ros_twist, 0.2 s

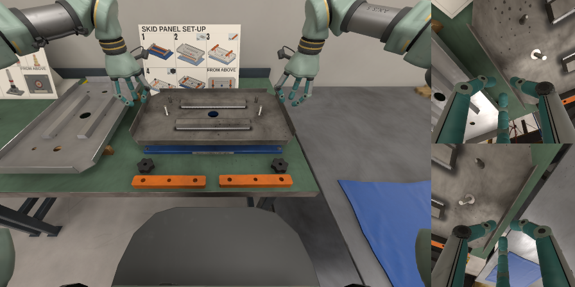R 590 -251 978, -1 0 -100, -2 -100 0, 29, tips 0 -22 147, 19 11 146, -20 11 146. L 588 271 978, 0 0 -100, -2 -100 0, 28, tips 0 22 146, 20 -11 147, -19 -11 146. Base. Head 0 48. Camera 106 0 1295, 66 0 -75, 0 -100 0

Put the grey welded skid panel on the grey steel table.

right_twist: {linear: {x: 0.001, y: -0.002, z: -0.089}, angular: {x: 0.00, y: 0.00, z: 0.00}}
right_gripper: {position: 0.029}
right_thumb: {thumb_x: 0.000, thumb_y: 0.000, thumb_z: 0.000}
right_index: {index_x: 0.000, index_y: 0.000, index_z: 0.000}
right_middle: {middle_x: 0.000, middle_y: 0.000, middle_z: 0.000}
left_twist: {linear: {x: 0.000, y: 0.000, z: -0.088}, angular: {x: 0.00, y: 0.00, z: 0.00}}
left_gripper: {position: 0.029}
left_thumb: {thumb_x: 0.000, thumb_y: 0.000, thumb_z: 0.000}
left_index: {index_x: 0.000, index_y: 0.000, index_z: 0.000}
left_middle: {middle_x: 0.000, middle_y: 0.000, middle_z: 0.000}
cmd_vel: {linear: {x: 0.000, y: 0.000}, angular: {z: 0.00}}
head: {pan: 0.00, tilt: 0.00}
